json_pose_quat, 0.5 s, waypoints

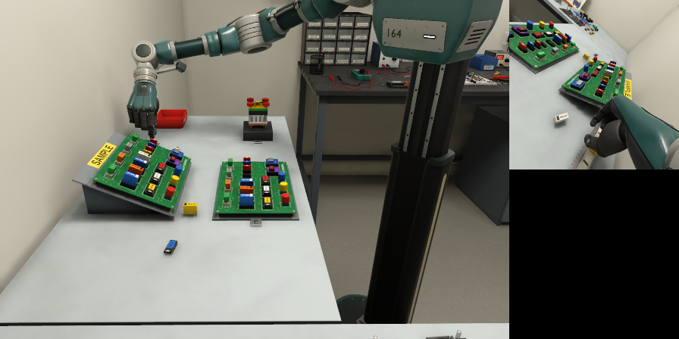R 423 -547 73, 0 1 -100, 60 80 0, 7, tips 15 31 124, 16 63 126, 7 44 75, -10 41 66, -21 39 59. Base. Camera 876 420 456, -59 -68 -44, -76 65 1
{"arm": {"position": [0.423, -0.547, 0.073], "rotation": [0.003, -0.317, -0.948, -0.003], "gripper": 0.007, "thumb": [0.015, 0.031, 0.124], "index": [0.016, 0.063, 0.126], "middle": [0.007, 0.044, 0.075], "ring": [-0.010, 0.041, 0.066], "little": [-0.021, 0.039, 0.059]}, "base": [0.000, 0.000, 0.000]}

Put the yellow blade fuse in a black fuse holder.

{"arm": {"position": [0.451, -0.589, 0.047], "rotation": [0.000, -0.434, -0.901, -0.001], "index": [0.016, 0.063, 0.125], "ring": [-0.010, 0.041, 0.065]}}
